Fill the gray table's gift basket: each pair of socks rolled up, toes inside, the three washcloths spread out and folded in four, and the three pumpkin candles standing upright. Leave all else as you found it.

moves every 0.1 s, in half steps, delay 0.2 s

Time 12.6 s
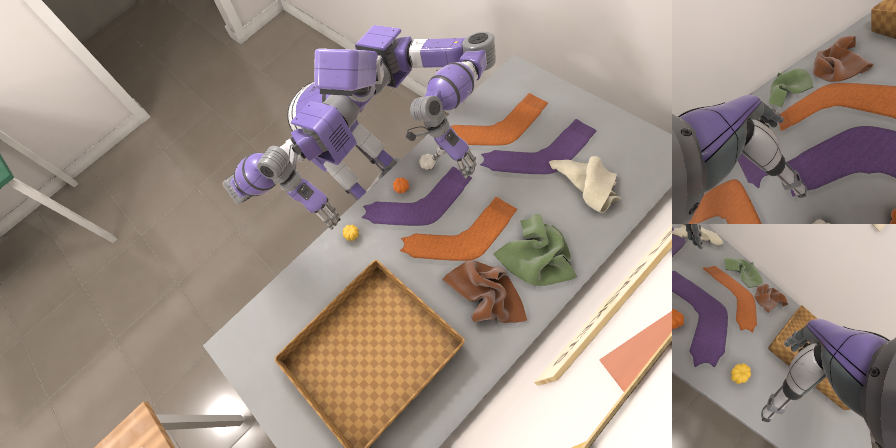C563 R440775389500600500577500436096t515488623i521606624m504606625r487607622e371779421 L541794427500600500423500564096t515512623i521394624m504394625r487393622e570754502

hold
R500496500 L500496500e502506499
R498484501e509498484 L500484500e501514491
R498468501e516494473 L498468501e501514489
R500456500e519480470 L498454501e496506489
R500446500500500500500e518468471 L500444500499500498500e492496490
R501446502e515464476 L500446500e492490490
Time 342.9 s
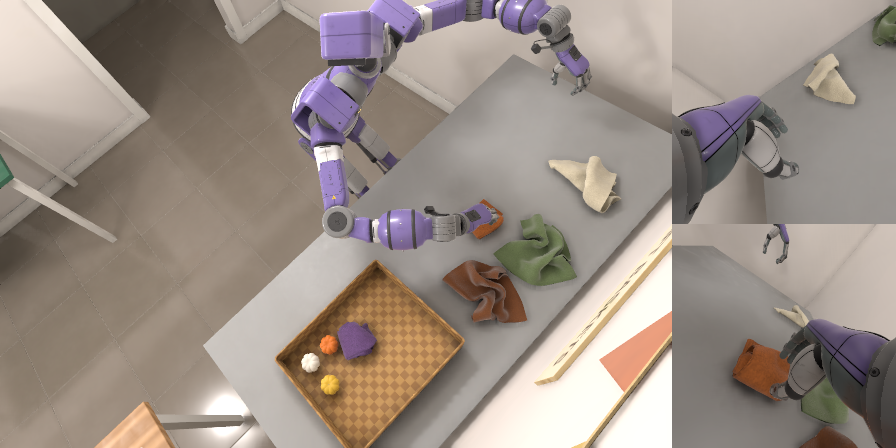C563 R557814384521597511586476545044t514517625i521576625m504577625r487577621e455772376 L639794490500600500427500569052t514487624i521420625m504420626r487419622e574759562

R499508498501500497500
hold
hold
R499514503501498497500t501498500i500501500m500501500r500501500
R496526508503498495500t501497500i500502500m500502500r500502500
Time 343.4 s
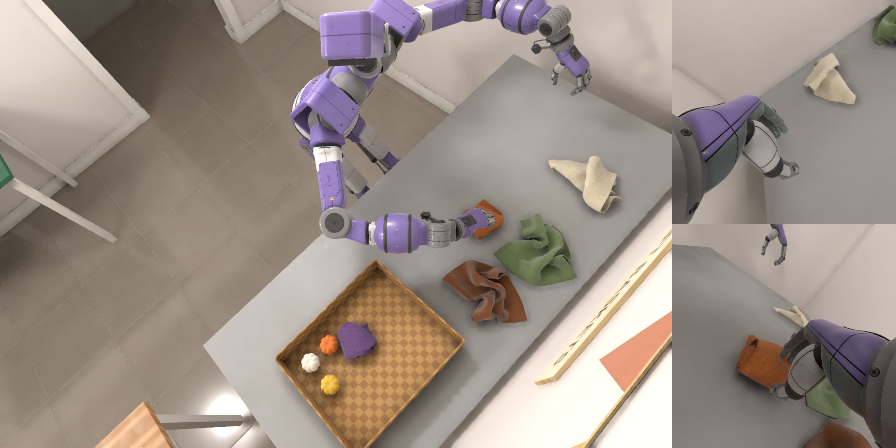C563 R556817384525596513585472545044t514517625i521577625m504577625r487577621e452775377 L640794490500600500427500569052t514487624i521420625m504420626r487419622e574759562

R494532508503498495500m500502500
R496530508503500495500t500501500i500499500m500499500r500499500
R497524505t500501500i500499500m500499500r500499500
R501514504501500497500t500503500i500497500m500497500r500498500
Rt500504500i500498500m500499500r500494500
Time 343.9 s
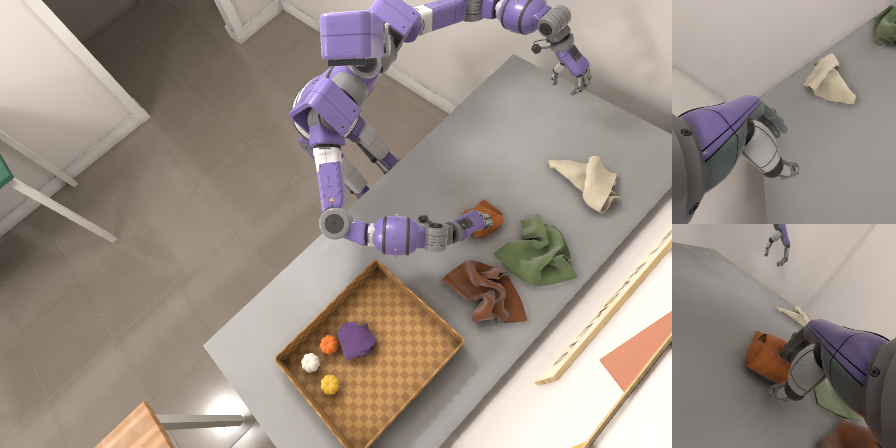C563 R555824385528595515584468545047t515516625i521578625m504578625r487578621e451778378 L640794490500600500427500569052t514487624i521420625m504420626r487419622e574759562

R503502501t500508499i500496500m500498500r500494500
R503502501t500504500i500496500m500496500r500497500
R503504503502500499500t500503500i500497500m500498500r500496500
Rt499500500i500498500m500498500r500498500
R503502501t500504500i500495500m500495500r500496500
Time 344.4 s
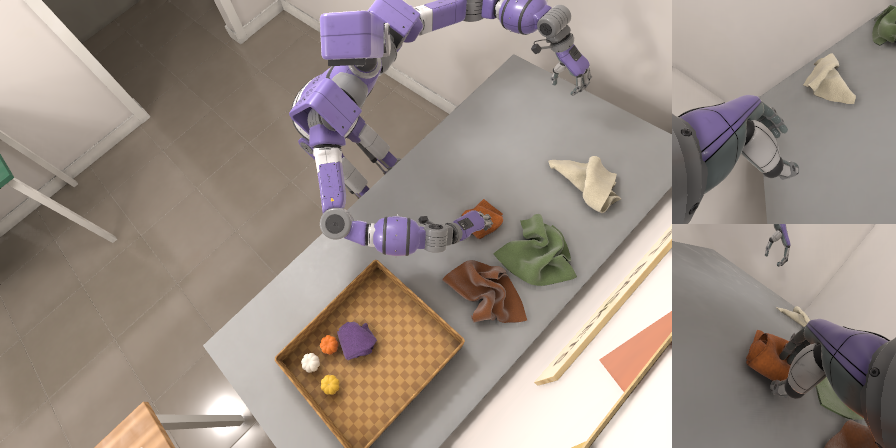C563 R556825386529594515583467545037t515522624i521574625m504574625r487573621e451780379 L640794490500600500427500569052t514487624i521420625m504420626r487419622e574759562

R503502501499500498500i500495500
R503502501501500497500t500504500i500494500m500495500r500496500
R501502502501500497500t500504500i500494500m500494500r500496500
R501504502501500497500t500505499i500496499m500498499r500495500
R501504502501500497500t501511497i500493498m500496498r500495500
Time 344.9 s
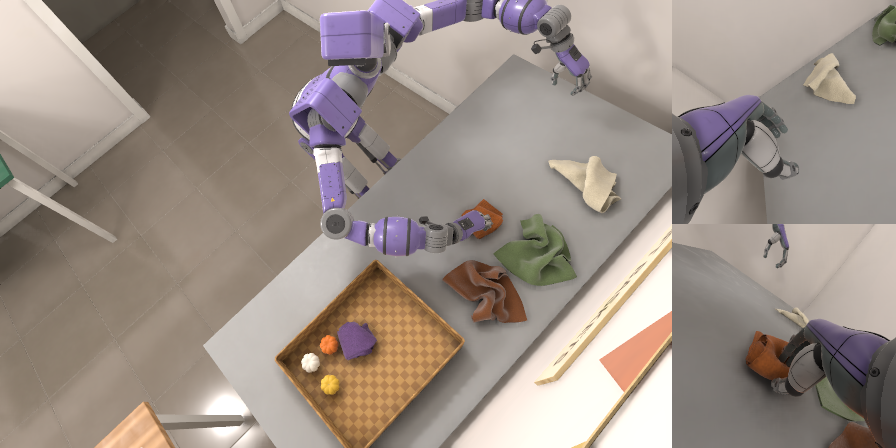C563 R556825386531594517583465544027t515526624i521568626m504569626r487567621e451780379 L640794490500600500427500569052t514487624i521420625m504420626r487419622e574759562

R500502500503500497500t501515496i500491497m500495498r500496500
R500502500503500495500t501512497i500492498
hold
R502504499501500497500i500494499r500499500
R502502499501500497500t500507498m500497500
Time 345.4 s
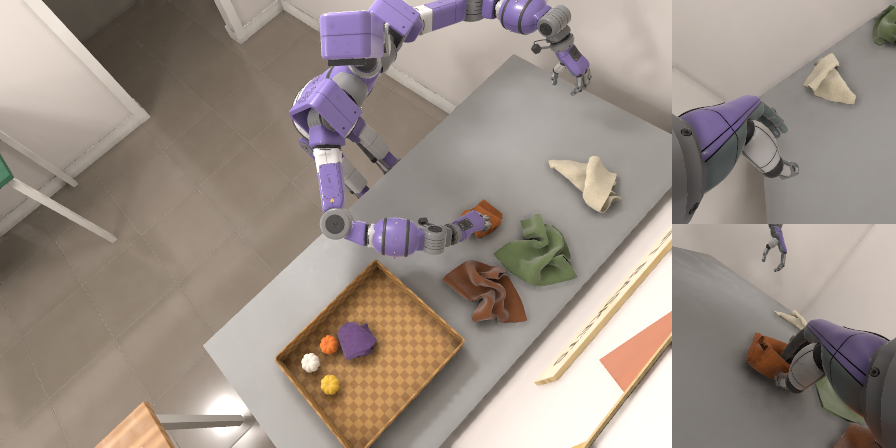C563 R557825387534592518581462544013t516536622i521563624m504564624r487561621e451782380 L639794490500600500427500569052t514487624i521420625m504420626r487419622e574759562

R502504499501500497500r500498500
R500504500501500497500i500493498m500496499
Rt500508498r500498500
hold
R502504499500500500500
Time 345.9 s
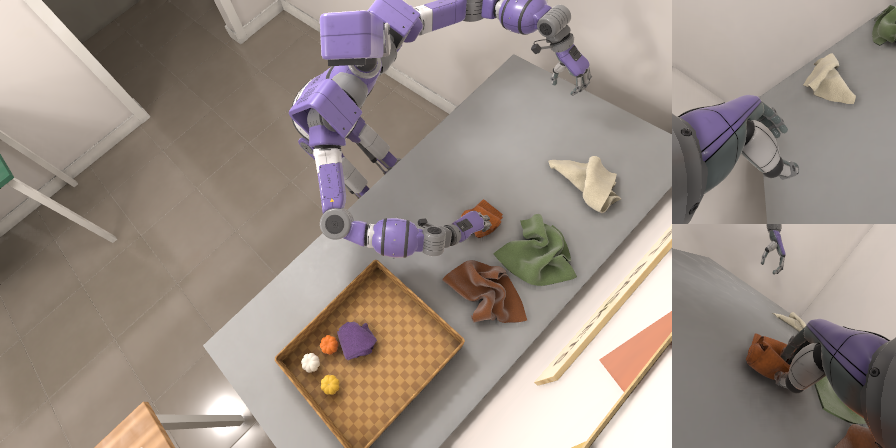C563 R557825387536591519580459543011t516536623i521563625m504563625r487560622e451783381 L639794490500600500427500569052t514487624i521420625m504420626r487419622e574759562

Ri499493498m501496499
Rr500499500
hold
Rt500508497i500492498r500498500
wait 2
Rt500509497
R500502500
R503496503494498513500
R506490504487498523500
R510484505483498531500
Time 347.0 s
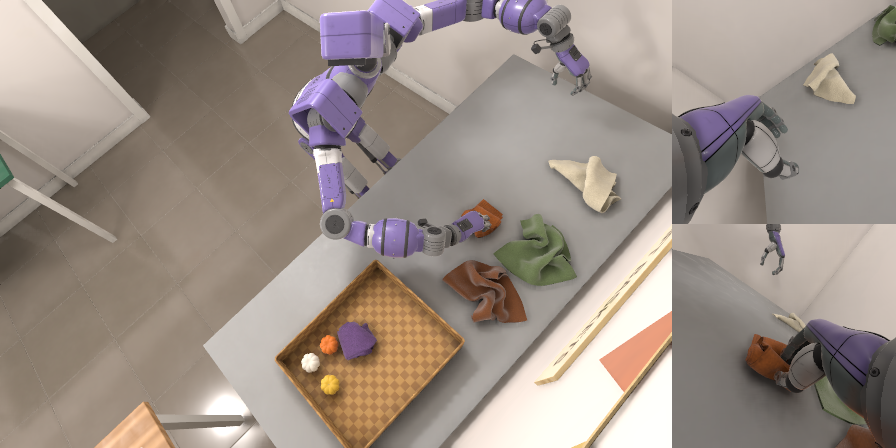C563 R557825387535591519581460543011t516536623i521562625m504562625r487558622e451783381 L639794490500600500427500569052t514487624i521420625m504420626r487419622e574759562

R510482505482498534500
R510480505481496532500
R509480508481496532500e552462491
R511480509481496532500
R516478509481494530500m500497499
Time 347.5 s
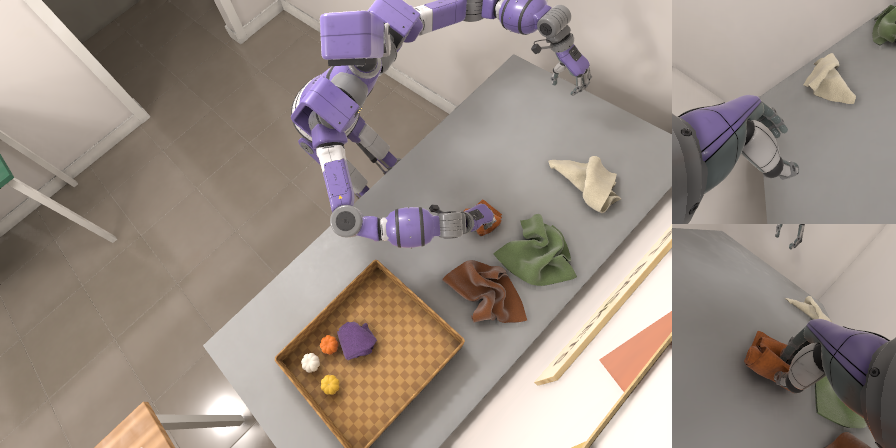C563 R558822388509599505586490550010t516536623i521561625m504562624r487558622e460775377 L640794490500600500427500569052t514487624i521420625m504420626r487419622e574759562

R516478511481492530500
R516478511481492532500
R517484513481492530500
R518486517480490528500
R519490519480488528500
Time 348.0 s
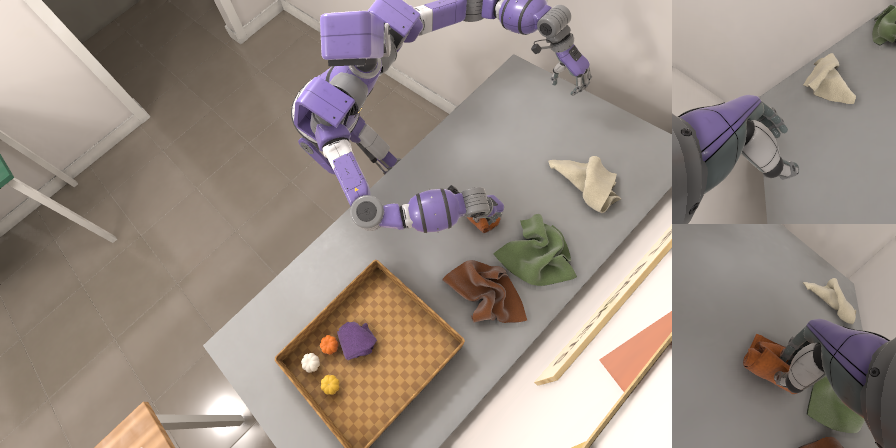C563 R561816390481598488582522554010t516536623i521561625m504561624r487558622e476767378 L640794490500600500427500569052t514487624i521420625m504420626r487419622e574759562

R521490518480488528500
R523492520477488527500
R524496521479486526500
R525500523479484524500
R527504525479482524500
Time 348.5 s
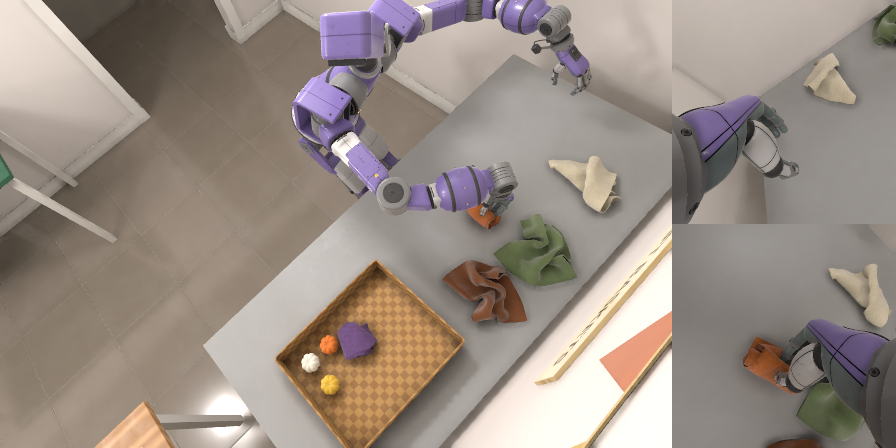C563 R565814394461586468567551554010t516536623i521560625m504561624r487558622e496760386 L640794490500600500427500569052t514487624i521420625m504420626r487419622e574759562

R525508523482484517500
R522514522487488513500
R518520517490490508500
R518524515494492506500
R515528512
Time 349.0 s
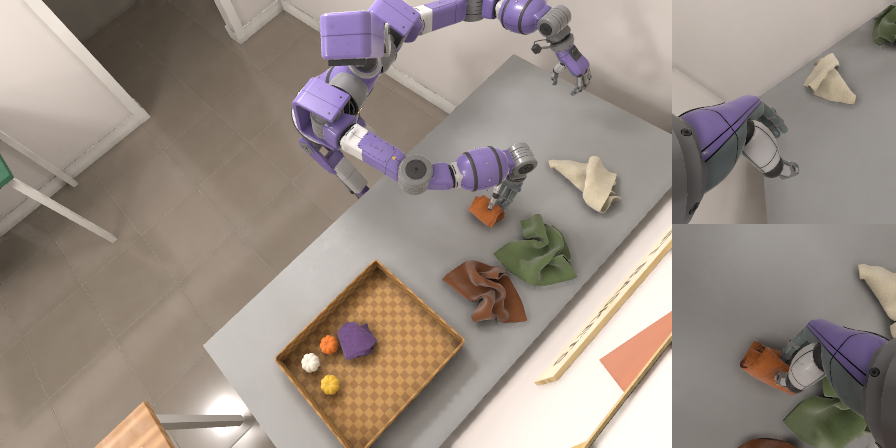C563 R571815399453573450550569553009t516536623i521560625m504561624r487558622e511758400 L640794490500600500427500569052t514487624i521420625m504420626r487419622e574759562

R510530509
R504522505
hold
hold
hold
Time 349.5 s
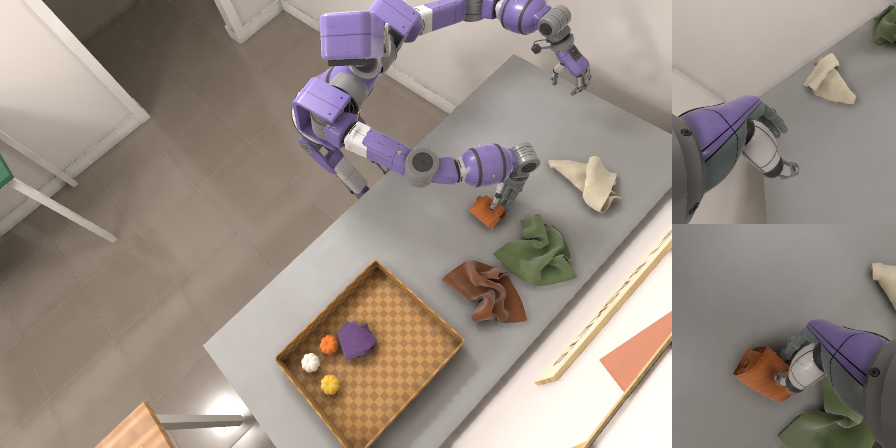C563 R574821401453571448547571553009t516536623i521560625m504561624r487558622e516760407 L640794490500600500427500569052t514487624i521420625m504420626r487419622e574759562

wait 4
R502500499501502497500
R503500501503506495500
R503500501504508494500
R503500503506508494500
R503500503506508494500t500506499i500496499m500499500r500501500
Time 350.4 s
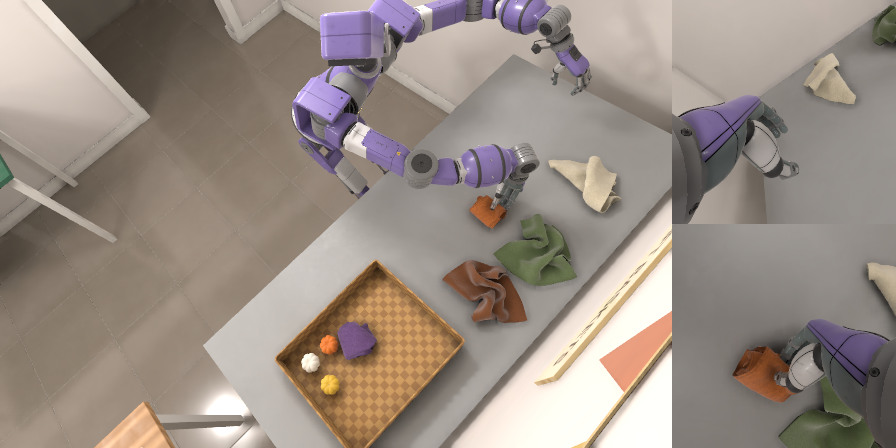C563 R574821401453572450550569552009t516536623i521560625m504561624r487558622e515761406 L640794490500600500427500569052t514487624i521420625m504420626r487419622e574759562

R503500503504508494500t499498500i500501500m500502500r500505500e495494491
R503500501504508494500t499494501i500504501m500504501r500507499
R503498501504508494500t499493501
R501500502506508494500t500492501i500506500m500505500r500505500
R501500502506506494500i500503500m500502500
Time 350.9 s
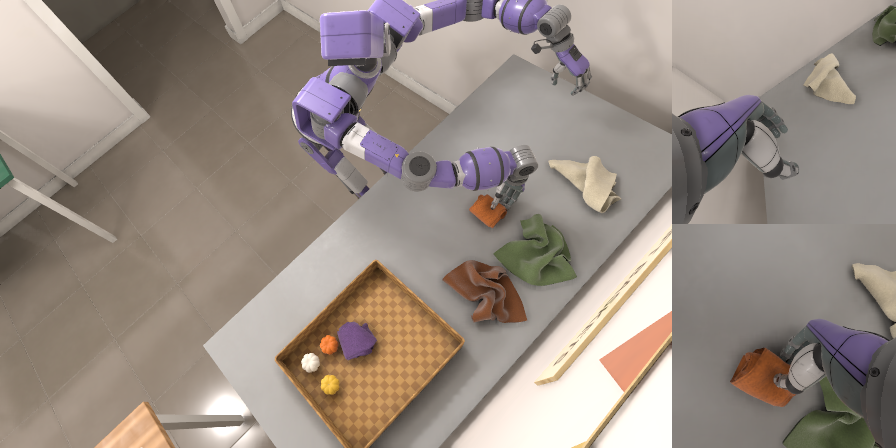C563 R575821402454577456557564552017t515532624i521563625m504564625r487563621e513760404 L640794490500600500427500569052t514487624i521420625m504420626r487419622e574759562

R500500500504504494500t500494500i500505500m500504500r500505500
R498498501504502494500t500498500i500502500m500502500r500503500
R497496499504500494500t500496500i500505500m500505500r500505500
R497496497506500494500t500499500i500502500m500503500r500502500
R497498499506500494500t500495500i500505500m500505500r500505500
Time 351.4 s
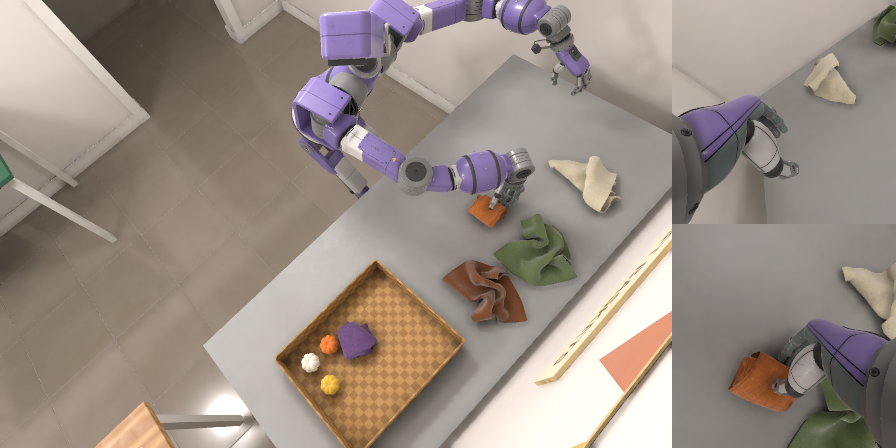C563 R575821403456581462563558552030t515523624i521569625m504569625r487570622e511761401 L640794490500600500427500569052t514487624i521420625m504420626r487419622e574759562

R495498497504500494500t500498500i500502500m500502500r500502500
R496498499504500494500t500494500i500506500m500505500r500506500
R496496499505500496500t500498500i500502500m500502500r500502500
R497496499507500496500t500494500i500506500m500506500r500506500
R497496499506500494500t500498500i500501500m500502500r500502500
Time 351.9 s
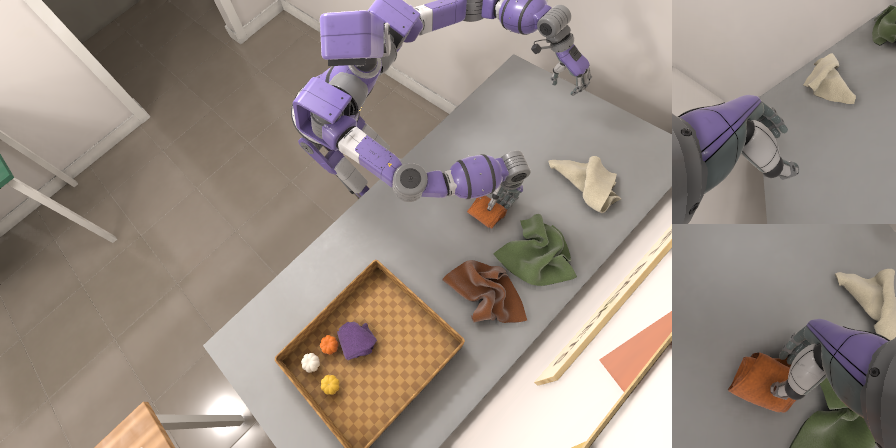C563 R574820403461585466566552555042t515518624i521576625m504575625r487576622e507762397 L640794490500600500427500569052t514487624i521420625m504420626r487419622e574759562

R497498497504500494500t500494500i500506500m500506500r500506500
R496498499504500494500t500498500i500502500m500502500r500502500
R495496497504500494500t500494500i500506500m500506500r500506500
R495496497506500494500t501498500i500502500m500502500r500502500
R495498497506500494500t501494500i500506500m500506500r500506500
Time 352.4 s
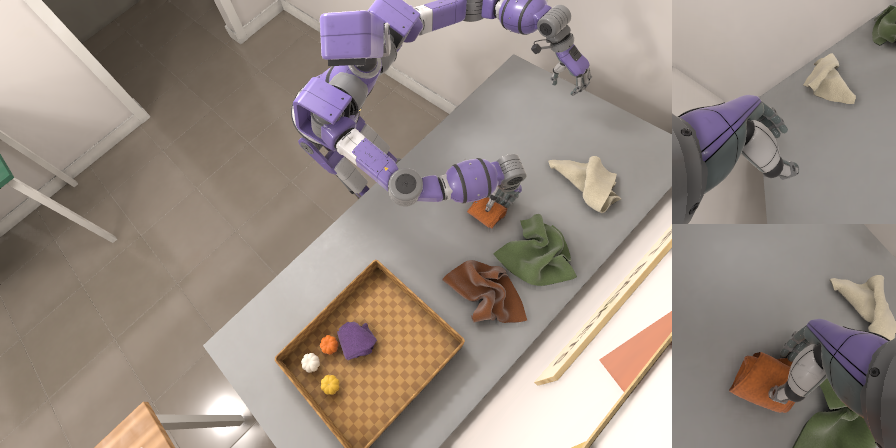C563 R574820402465589470568546557053t514513624i521581625m504581625r487582622e504763394 L640794490500600500427500569052t514487624i521420625m504420626r487419622e574759562

R494502496506500492500t500498500i500502500m500502500r500502500
R494502496506500492500t500493500i500506500m500506500r501506500
R492500494508500491500t500497500i500502500m500502500r501502500
R492500494508500493500t500493500i500506500m500506500r500506500
R491502492508500493500t500497500i500503500m500503500r500503500
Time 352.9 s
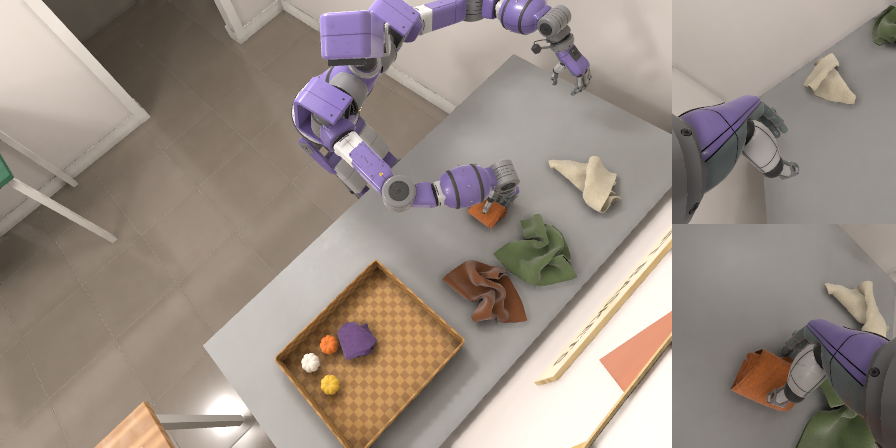C563 R572820402471592474571539559068t515506625i521588626m504588625r488589622e499764390 L640794490500600500427500569052t514487624i521420625m504420626r487419622e574759562

R494500496508500491500t500494500i500506500m500506500r500506500
R492500494506500492500t500497500i500503500m500503500r500503500
R492500494506500494500t500494500i500506500m500506500r500506500
R492502494508500493500t500497500i500503500m500504500r500503500
R492502496508500491500t500495500i500505500m500506500r500505500
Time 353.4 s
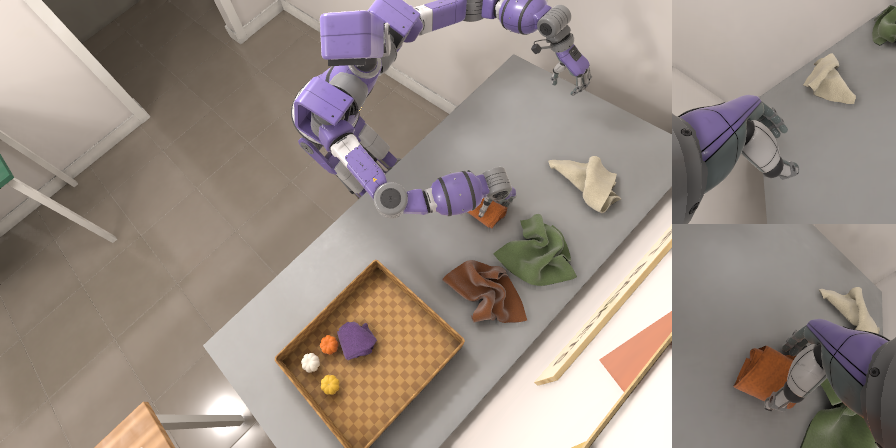C563 R571820400478595480573530561081t515499625i521595626m504595625r488595622e493766386 L640794490500600500427500569052t514487624i521420625m504420626r487419622e574759562

R492502496506500492500
R497500497m500502500
hold
hold
hold
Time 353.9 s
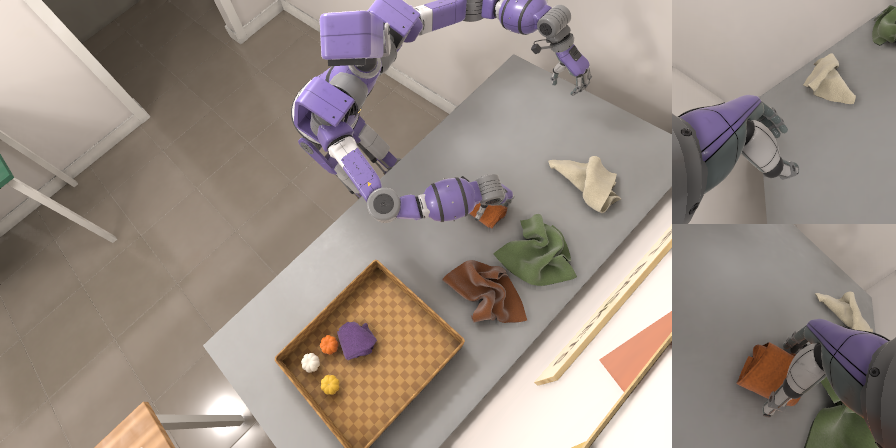C563 R569820399483597485575522563093t515493624i521601626m504601625r488601622e488768384 L639794490500600500427500569052t514487624i521420625m504420626r487419622e574759562

R495514497509500490500t500499500i500501500m500501500r500502500
R492526496519500481500r500501500
R491536492522500478500
R496530495518500479500t500502500i500498500m500498500r500498500
R497522497512500485500t500502501i499500500m500499500r500496500
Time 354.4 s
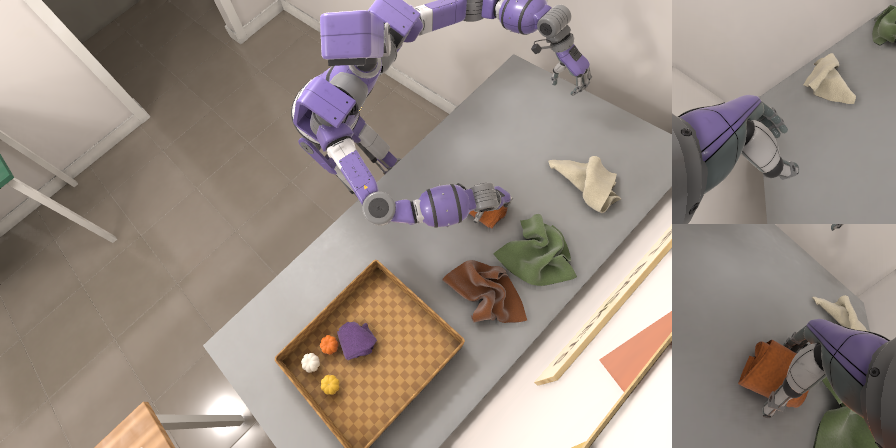C563 R569823399492599493576511564095t515492624i521602625m504602625r487602622e484771383 L640794490500600500427500569052t514487624i521420625m504420626r487419622e574759562

Rt500507502i499498501m500497500r500495500
Rt500501500i499500500m500500499r500498500
Rt500504501i500497501m500499500r500497500
Rt500504500i500497500m500499500
Rt500505501
hold
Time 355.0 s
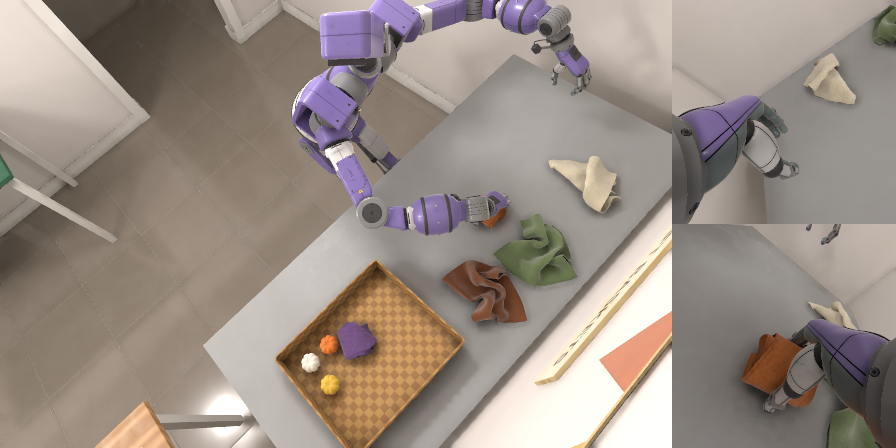C563 R569827399500600500576500565088t515497625i520600626m504600625r488597622e479776383 L640794490500600500427500569052t514487624i521420625m504420626r487419622e574759562

Rt500502500i500499500m500499500r500499500
hold
Rm500499500
Rt500501500i500499500m500498500r500499500
hold
Ri500499500r500499500
Rt500501500r500499500
hold
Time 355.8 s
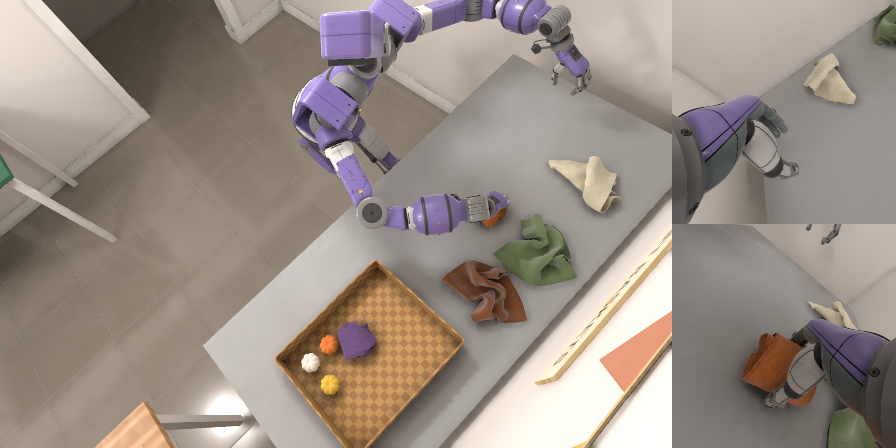C563 R569827399500600500576500565077t515503626i520595626m504596625r488594622e479776383 L640794490500600500427500569052t514487624i521420625m504420626r487419622e574759562

Rm500499500r500499500
Rt500501500i500499500
Rr500499500
hold
Rm500499500r500499500
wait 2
Rt500501499
hold
Ri500499500m500499500r500499500
Rt500502500i500497500m500497500r500497500
Rt500503500
Ri500497500m500497500r500497500
Rt500503500r500497500
Rt500503500i500498500m500497500
Ri500498500r500497500
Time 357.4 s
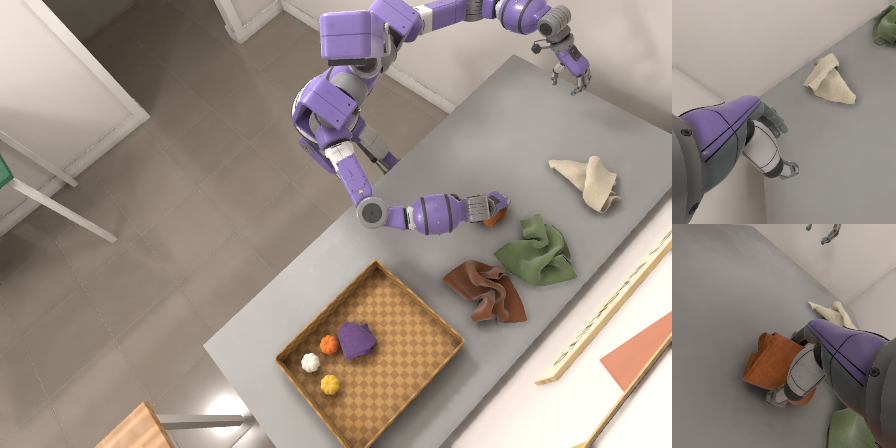C563 R569827399500600500576500565069t515507625i520590626m504592625r488589622e479776383 L640794490500600500427500569052t514487624i521420625m504420626r487419622e574759562

Rt500503500i501498500m500497500
Ri501498499r500498500
Rt500503499i500497499m500498500r500498500
Rt500507499i500495500m500496500r500497500
Rt500509499i500494500m500494500r500495500
Rt500509499i500493500m500493500r500494500
Rt500508499i500493499m500493499r500494500
Rt500508499i500493499m500493499r500493500
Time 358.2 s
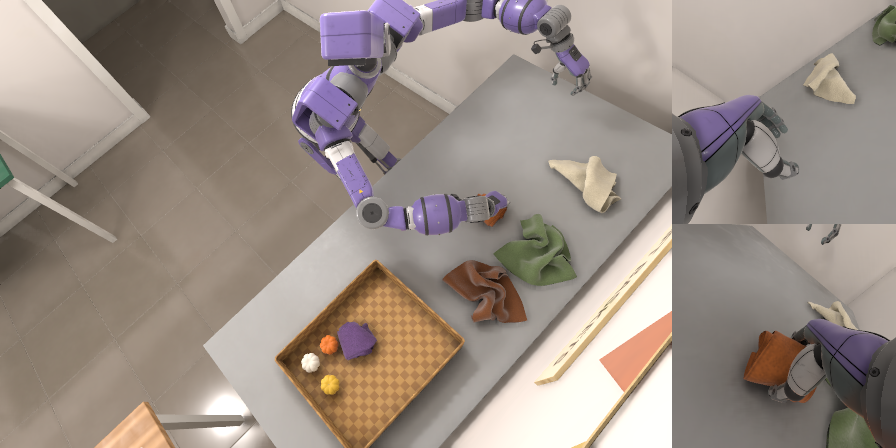C563 R569827399500600500576500565053t516516624i521583626m504585625r488583622e479776383 L640794490500600500427500569052t514487624i521420625m504420626r487419622e574759562

Rt500507499i500494499m500494499r500494500
Rt500506499i500495500m500495500r500494500
Rt500505499i500495500m500496500r500495500
Rt500505499m500496500r500496500
Rt500505499i500495499m500496500r500496500
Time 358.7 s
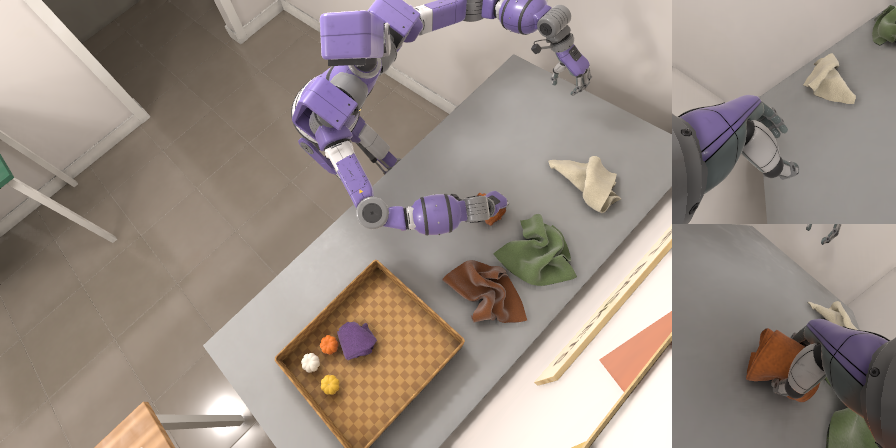C563 R569827399500600500576500565033t516526623i521573625m504575624r488574622e479776383 L640794490500600500427500569052t514487624i521420625m504420626r487419622e574759562

hold
Rt500503500m500497500r500497500
Rt500501500i500498500r500497500
Rt500499501i500499500m500499500
Ri500500501r500498500
Rt500498501
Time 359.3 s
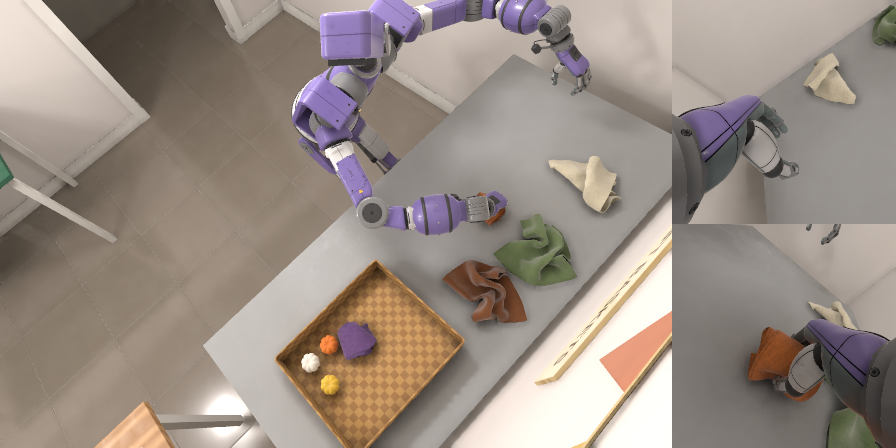C563 R569827399500600500576500565024t516530623i521569624m504569624r488567622e479776383 L640794490500600500427500569052t514487624i521420625m504420626r487419622e574759562

Rm500500501r500498500
hold
Rt499500500r500498500
Rm500499500
hold
R500498500
R500492500
R500482500e497486492
R500472500t500500501
R500466500500502500500
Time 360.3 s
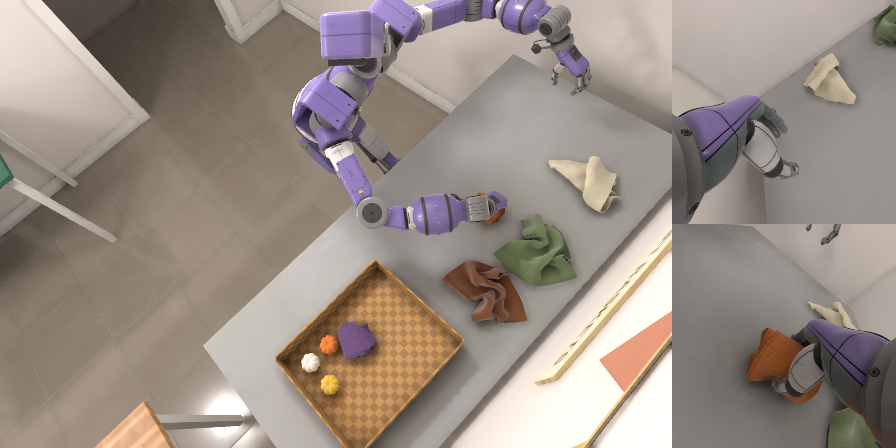C563 R569826399500600500576500565027t515526624i521569625m504569625r488565622e479776383 L640794490500600500427500569052t514487624i521420625m504420626r487419622e574759562

R499460498r500499499
R496456495502506499500t500501500i500499500m500499500r500498499
R493454492503512497500t500502499i500498500
R490452489503520497500m500499500
R487450486503526497500m500499500r500499500
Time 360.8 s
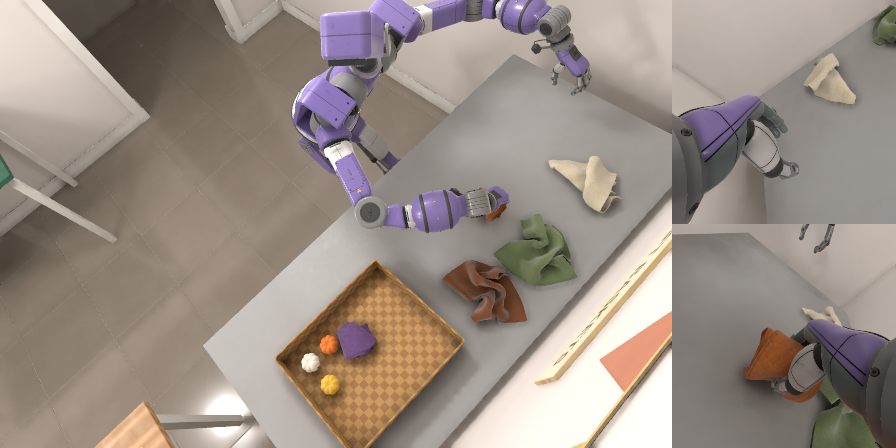C563 R568817399500600500578499563028t515526625i521569625m504568625r488564621e478772380 L640794490500600500427500569052t514487624i521420625m504420626r487419622e574759562

R486448484503530495500
R487450479503532495500
R492458475503534495500
R499466473503532495500
R508476468501532496500e485482492
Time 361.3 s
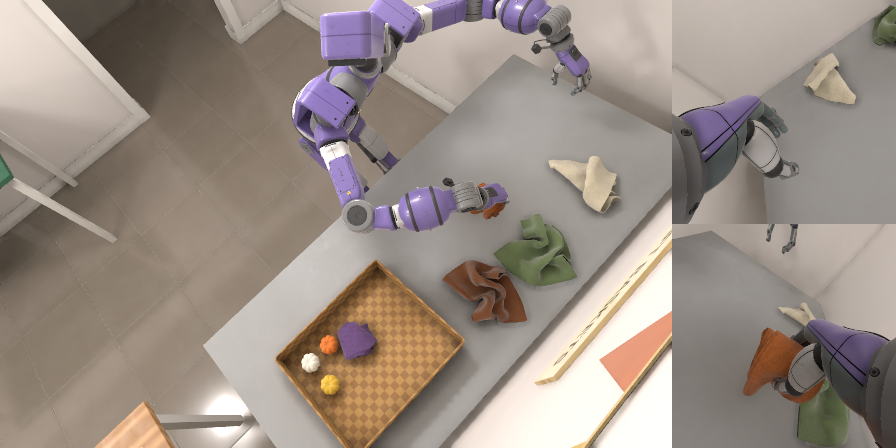C563 R565804395505600502590495543025t515527624i521568625m504567625r488563621e470767376 L640794490500600500427500569052t514487624i521420625m504420626r487419622e574759562

R514486461499534496500
R518492460499534496500
R520494459499532496500
R524494458499532496500
R524494458499534496500
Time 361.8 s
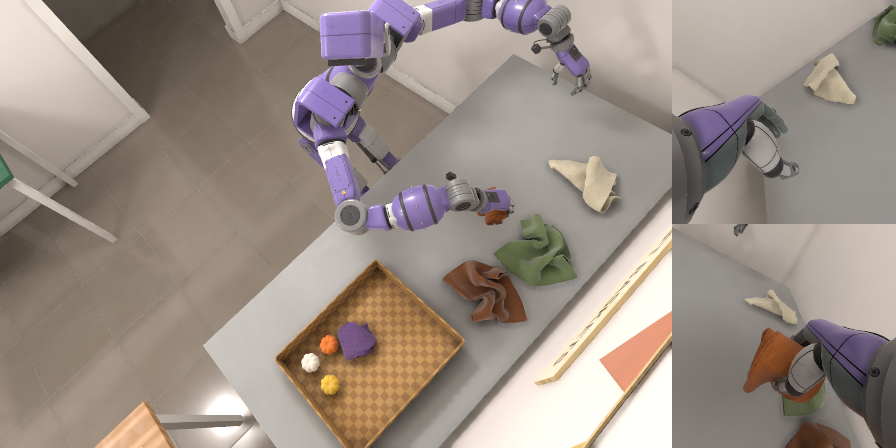C563 R568799386509600501599491515025t515527624i521568625m504567625r488563621e467764375 L640794490500600500427500569052t514487624i521420625m504420626r487419622e574759562

R523496461499534496500
R523496461499532496500
R522494459499532496500
R522494459499534496500
R522494459499534496500
